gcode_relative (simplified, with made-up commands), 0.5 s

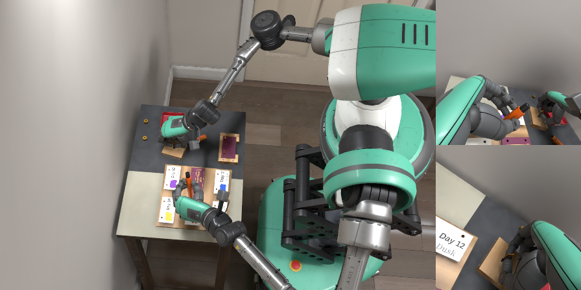R 564 -58 721, 0 0 -100, 100 -4 0, 0, tips 18 35 106, 19 54 108, 6 44 70, -9 40 62, -20 39 55. L 488 121 820, 15 -87 -46, -98 -17 0, 10, tips 16 -31 126, 24 -58 126, 5 -56 126, -10 -43 57, -21 -39 54. Base. Camera 381 687 1988, 3 -52 -85, -99 -11 4

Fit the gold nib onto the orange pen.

T1 G91 G1 X-1.9 Y0.5 Z47.9 A3.7 B0.0 C6.2 S0.0
T1 M100 (middle) 0.1 0.1 -4.1
T1 M100 (ring) -0.3 0.2 -3.8
T1 M100 (little) -0.5 1.1 -2.3
T2 G91 G1 X0.2 Y-1.7 Z0.0 A0.0 B0.0 C0.0 S0.0
